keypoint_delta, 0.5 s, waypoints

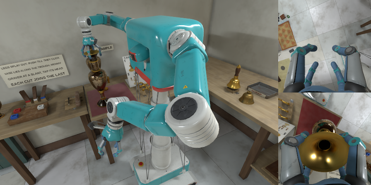R -358 318 1050, -1 100 0, -100 -1 -3, 95, tips 0 -58 122, 49 0 121, 0 51 122, -50 0 121. L -171 531 420, -32 94 -12, -72 -16 68, 56, tips 0 35 123, 34 0 123, 0 -34 123, -34 0 123. Base. Camera 735, -5 53 85, 100 9 0

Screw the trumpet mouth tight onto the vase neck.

R500496500530500498468499502t500482500i528500500m500527500r472500500 L501500500495499503501500497t500500500i500500500m500500500r500500500
